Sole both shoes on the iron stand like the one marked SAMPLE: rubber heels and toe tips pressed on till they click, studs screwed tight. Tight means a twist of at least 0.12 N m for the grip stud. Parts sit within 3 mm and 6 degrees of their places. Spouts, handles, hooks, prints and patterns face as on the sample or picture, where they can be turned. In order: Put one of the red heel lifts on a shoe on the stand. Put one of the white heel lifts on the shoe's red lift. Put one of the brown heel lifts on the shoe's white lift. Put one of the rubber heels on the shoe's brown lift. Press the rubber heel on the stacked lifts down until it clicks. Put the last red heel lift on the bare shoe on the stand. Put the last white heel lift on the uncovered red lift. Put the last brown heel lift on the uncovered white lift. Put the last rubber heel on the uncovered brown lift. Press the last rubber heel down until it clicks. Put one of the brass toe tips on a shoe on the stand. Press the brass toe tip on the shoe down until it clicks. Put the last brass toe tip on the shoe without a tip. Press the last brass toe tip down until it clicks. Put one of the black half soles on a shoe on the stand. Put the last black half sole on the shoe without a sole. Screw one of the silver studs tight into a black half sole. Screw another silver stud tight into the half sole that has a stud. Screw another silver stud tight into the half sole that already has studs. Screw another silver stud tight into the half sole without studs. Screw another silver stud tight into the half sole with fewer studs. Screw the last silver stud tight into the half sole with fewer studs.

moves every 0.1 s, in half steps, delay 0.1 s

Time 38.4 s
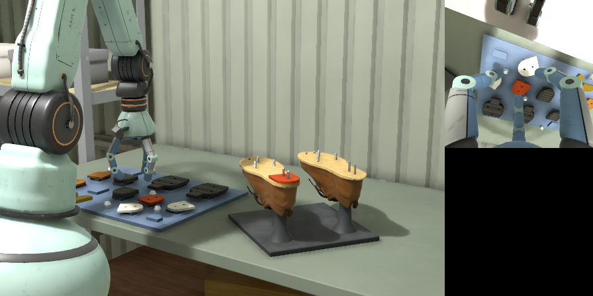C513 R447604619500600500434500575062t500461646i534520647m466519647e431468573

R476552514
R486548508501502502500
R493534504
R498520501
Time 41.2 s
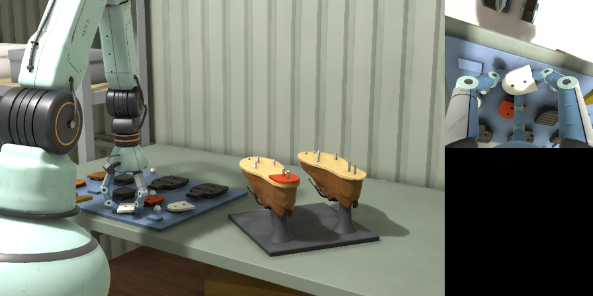C513 R443624623499600500437499578051t500466646i529517646m471517646e437479594

R500490500
R502478499i489493496
R505462497
R509450495499502498500
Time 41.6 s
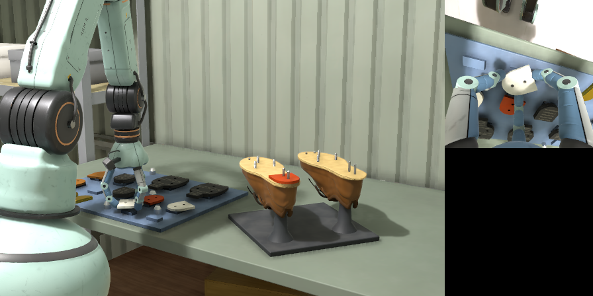C513 R443620622499600500437499578051t500466646i529517646m471517646e437478592

R516440488499508498500
R526440485500514500500
R533446481500516500500
R538450478500516500500
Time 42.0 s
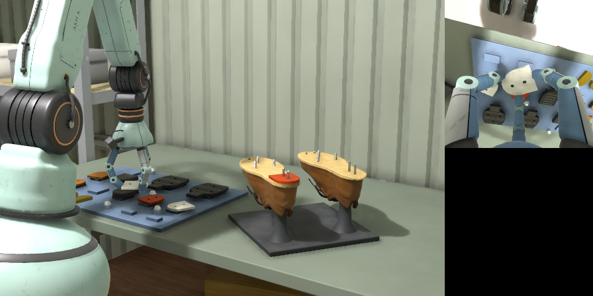C513 R447608620500600501443499582051t500466646i529516646m471516646e433471579

R543454475498518501500
R552458470498522501500
R562462464499528498500
R569464460499530498500
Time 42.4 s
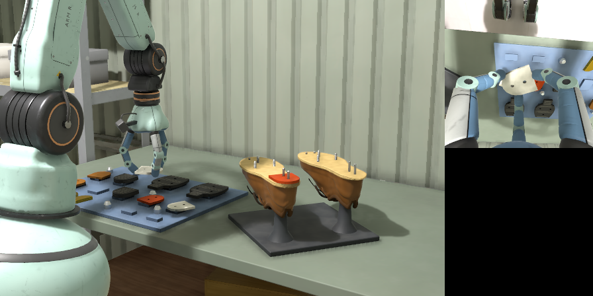C513 R458598614499600501456499590051t500466646i529516646m471516646e431467568

R575466457499534498500
R578468455499536498500
R578468455498536501500
R576468456498536501500
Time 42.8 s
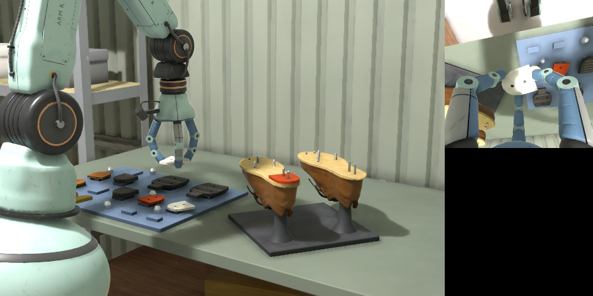C513 R474590604499600501481499598051t500466646i529516646m471516646e429466563

R575468454499538498500
R575470454499538498500
R576472456497536499500
R580474454497536499500
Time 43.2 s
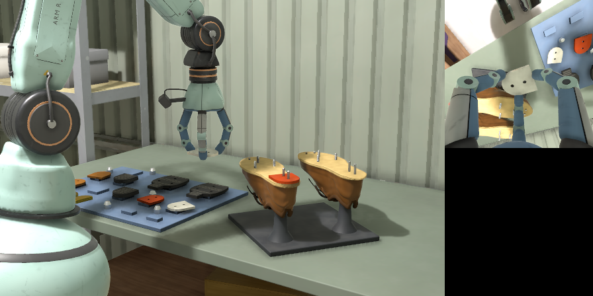C513 R491583595499600501509499600051t500466646i529516646m471516646e431466562

R585476451499538498500
R588478449499536498500
R589486446497534499500
R587494447497530499500m511492496
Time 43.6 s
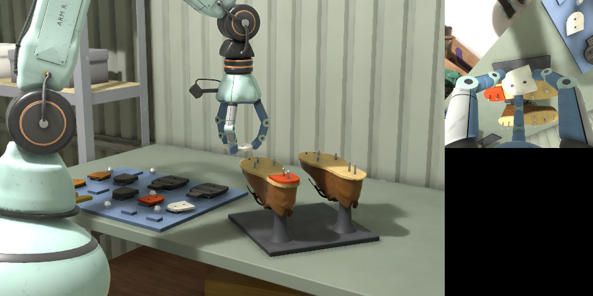C513 R509578584499600501536500593051t500466646i529516646m471516646e439468563

R581502453499524498500
R571510459499518498500
R555518468499512498500
R538524478499506498500
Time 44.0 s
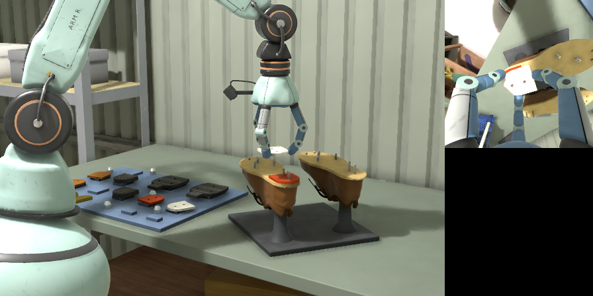C513 R527579574499600500552500586051t500466646i529516646m471516646e452472563

R519522489
R507516496
hold
hold
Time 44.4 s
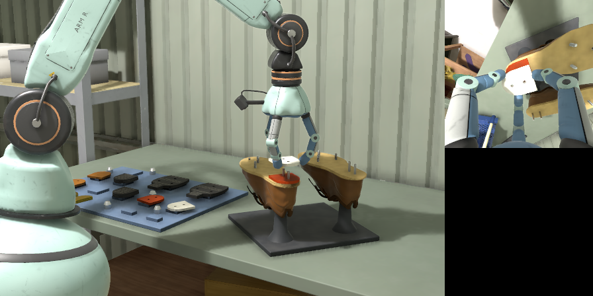C513 R530583571499600500553500585051t500466646i529516646m471516646e458475563

hold
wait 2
R499506503
R499514503
R500512500
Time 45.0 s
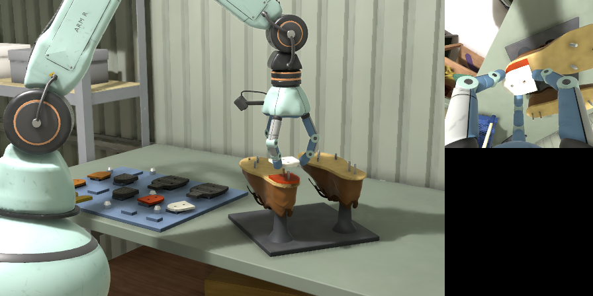C513 R530584572500600500553500585051t500466646i529516646m471516646e458475563

R500508500
R500508500t500510497i490492497
R500510500
R500514500
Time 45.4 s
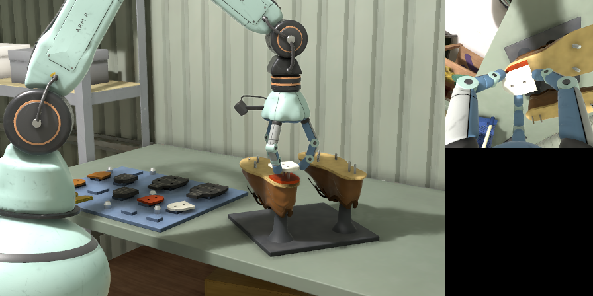C513 R530586572500600500553500585051t500466646i529516646m471516646e459475564

R500518500
R500516500
R500512500
R498508501
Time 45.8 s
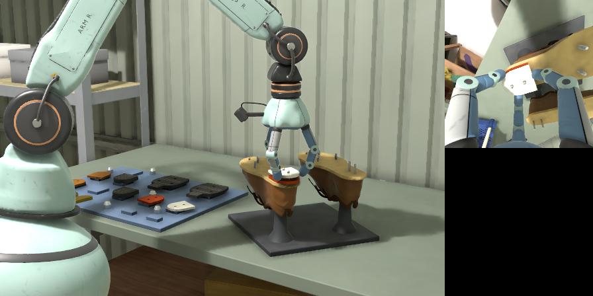C513 R530589572500600500553500585051t500466646i529516646m471516646e460476564

hold
R500500500
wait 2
Rt500505499i495496499m506496499
Rt500499500i499500500m501500500
Rt500498500i502501500m498501500
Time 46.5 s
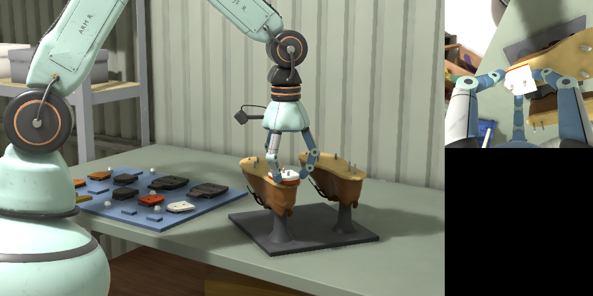C513 R530590572500600500553500585052t500465646i530516646m471516647e461477564

Rt500496500i504502500m497502500
Rm497502500
hold
Ri502501500m498502500
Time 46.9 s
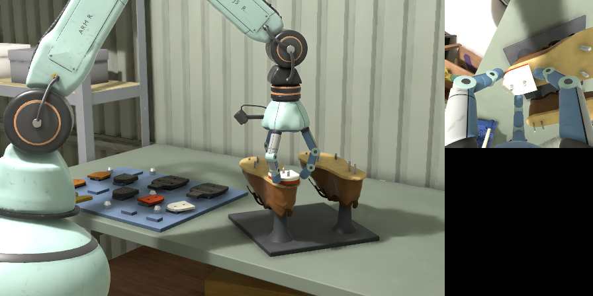C513 R530590572500600500553500585060t500461646i533518647m467518647e461477564

Ri501501500
R498490501i501501500
R498474501
R492460507t500499500
R485450513i500501500
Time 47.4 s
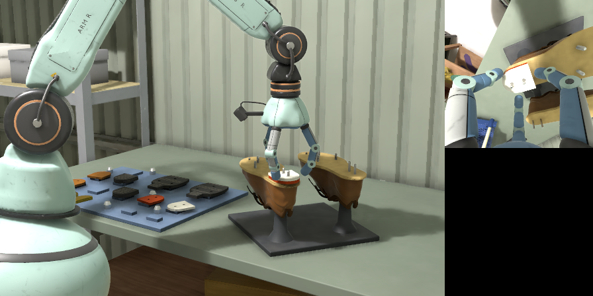C513 R530588572500600500553500585062t500461646i534519647m466519647e459476564

R474450522500502500500
R461460529
R451474540
R445488545
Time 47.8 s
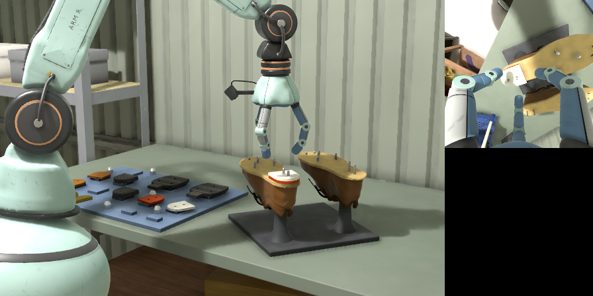C513 R525578577500600500554500584063t500460646i534520647m466520647e450472564

R438498552
R427508558501502502500
R422514561
R420516565501502502500
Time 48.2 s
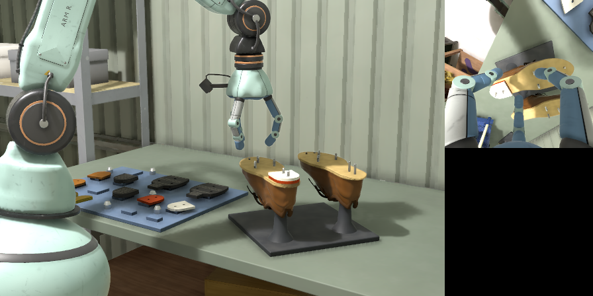C513 R511577588500600500554500584063t500460646i534520647m466520647e441468564

R421516566
R421516564501504502500
R421518564
R420518565503502501500
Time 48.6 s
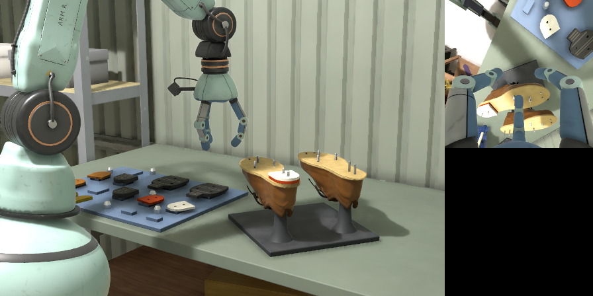C513 R493580602500600499556501583063t500460646i534520647m466520647e434467564

R421518566503502501500
R420516565
R420516565501504502500
R419518567
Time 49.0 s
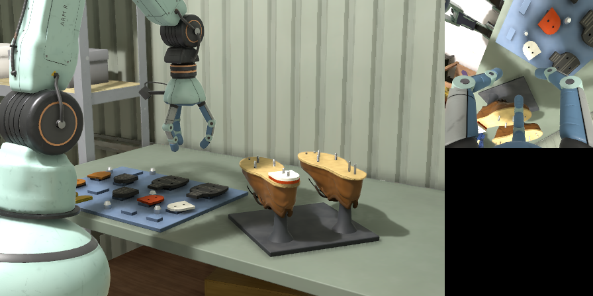C513 R475584616500600499557500582063t500460646i534520647m466520647e431467566

R421518566503502501500
R419518567503502501500
R418518566501504502500
R419518567
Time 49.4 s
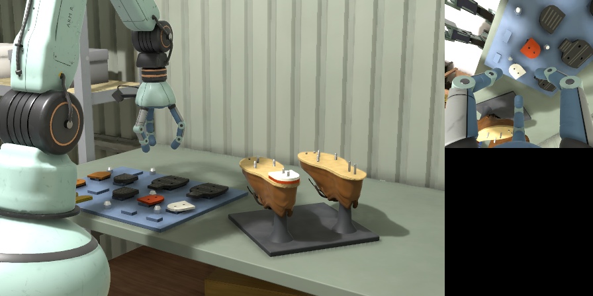C513 R458588630501600500559500581063t500460646i534520647m466520647e431468571

R421518566502502503500
R420518565504502502500
R420518565503502501500
R421518566501504502500
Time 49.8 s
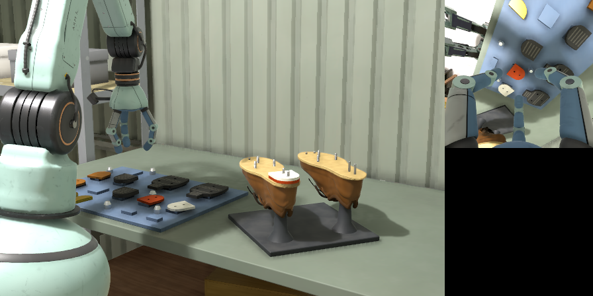C513 R440592644500600500561500579063t500460646i534520647m466520647e430471581

R419520567
R420520565501502502500
R420518565
R420520565501502502500
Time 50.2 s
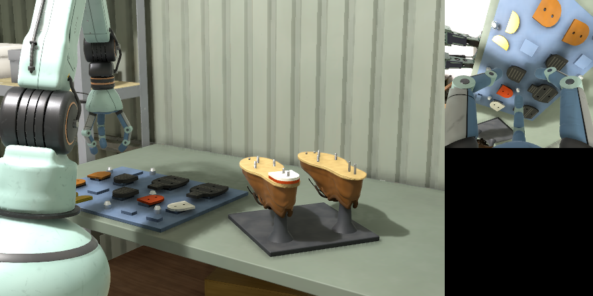C513 R422596659500600499563500578063t500460646i534520647m466520647e425477593

R426526559
R433532552
R444538546503502501500
R453546539
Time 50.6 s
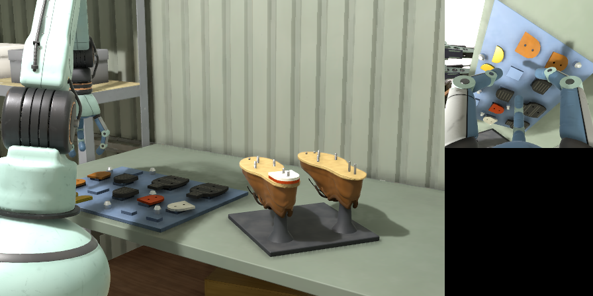C513 R406601672500600499563501577063t500460646i534520647m466520647e418485606

R466550529
R478552517
R489544509
R497528502
